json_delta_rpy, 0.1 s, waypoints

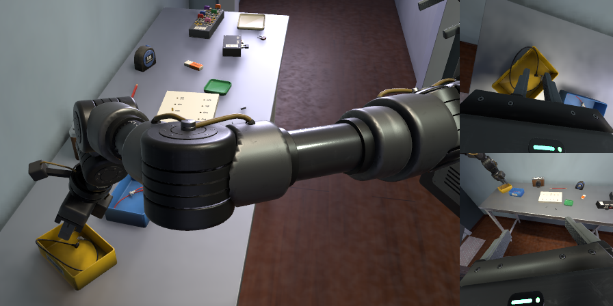R 423 -84 308, 27 87 -42, 96 -24 13, 110. L 357 770 74, 30 37 -88, 83 -55 5, 28. Camera -326 758 729, 72 -33 -62, -41 -91 0

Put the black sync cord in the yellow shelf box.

{"right": {"position": {"x": 0.1, "y": 0.3, "z": 0.1}}, "left": {"position": {"x": -15.0, "y": 23.5, "z": 17.7}, "rotation": {"roll": 4.2, "pitch": 6.1, "yaw": -16.2}}}
